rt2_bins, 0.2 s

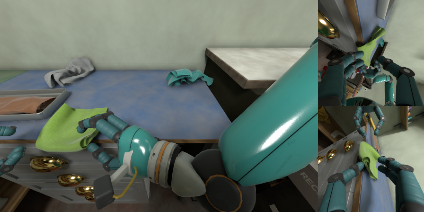R 330 139 853, 37 91 -16, 39 0 92, 32, tips 0 -25 146, 12 24 147, -12 24 147. L 312 289 858, 64 -71 -28, 40 -1 92, 32, tips 0 25 145, 12 -24 146, -12 -24 146. Base. Head 0 40. Camera 193 0 1054, 77 0 -64, 0 -100 0

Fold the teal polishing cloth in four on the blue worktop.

0 124 117 131 128 128 128 190 128 128 128 128 128 128 128 128 128 120 136 133 128 128 128 190 128 128 128 128 128 128 128 128 128 128 128 128 128 128
